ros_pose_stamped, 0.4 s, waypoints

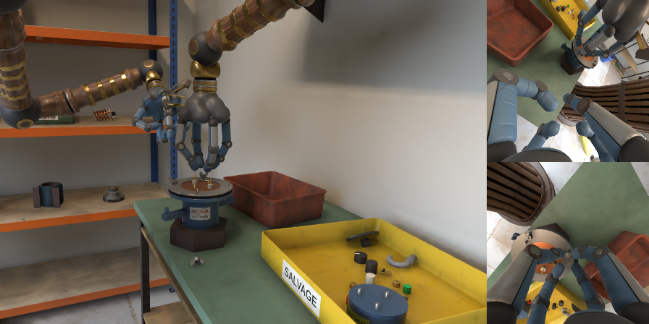R 492 70 179, 0 0 -100, 99 -16 0, 27, tips 0 -24 179, 23 0 179, 0 23 179, -23 0 179. L 499 291 219, -11 -76 -65, -10 -64 76, 14, tips 0 0 178, 34 0 132, 0 -34 132, -34 0 132. Base. Camera 16 -762 401, 57 79 -22, 82 -58 4
right_pose: {position: {x: 0.4917, y: 0.0698, z: 0.1792}, orientation: {x: 0.761, y: 0.649, z: 0.000, w: 0.001}}
right_gripper: {position: 0.0274}
right_thumb: {thumb_x: 0.0000, thumb_y: -0.0237, thumb_z: 0.1792}
right_index: {index_x: 0.0231, index_y: 0.0000, index_z: 0.1788}
right_middle: {middle_x: 0.0001, middle_y: 0.0233, middle_z: 0.1787}
right_ring: {ring_x: -0.0234, ring_y: 0.0000, ring_z: 0.1787}
left_pose: {position: {x: 0.4987, y: 0.2908, z: 0.2192}, orientation: {x: 0.905, y: -0.066, z: -0.028, w: 0.420}}
left_gripper: {position: 0.0145}
left_thumb: {thumb_x: 0.0000, thumb_y: 0.0000, thumb_z: 0.1785}
left_index: {index_x: 0.0341, index_y: -0.0002, index_z: 0.1323}
left_middle: {middle_x: 0.0000, middle_y: -0.0341, middle_z: 0.1318}
left_ring: {ring_x: -0.0340, ring_y: -0.0001, ring_z: 0.1323}
base: {forward: 0.0000, left: 0.0000, turn_left: 0.000}

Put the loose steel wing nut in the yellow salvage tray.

right_pose: {position: {x: 0.4924, y: 0.0704, z: 0.1641}, orientation: {x: 0.853, y: 0.522, z: 0.002, w: -0.001}}
right_index: {index_x: 0.0230, index_y: -0.0002, index_z: 0.1786}
right_middle: {middle_x: 0.0001, middle_y: 0.0228, middle_z: 0.1784}
right_ring: {ring_x: -0.0237, ring_y: -0.0005, ring_z: 0.1782}
left_pose: {position: {x: 0.4986, y: 0.2906, z: 0.2190}, orientation: {x: 0.905, y: -0.066, z: -0.028, w: 0.420}}
left_gripper: {position: 0.0140}
left_thumb: {thumb_x: 0.0000, thumb_y: -0.0008, thumb_z: 0.1784}
left_index: {index_x: 0.0342, index_y: -0.0002, index_z: 0.1323}
left_middle: {middle_x: 0.0001, middle_y: -0.0340, middle_z: 0.1316}
left_ring: {ring_x: -0.0339, ring_y: -0.0003, ring_z: 0.1326}
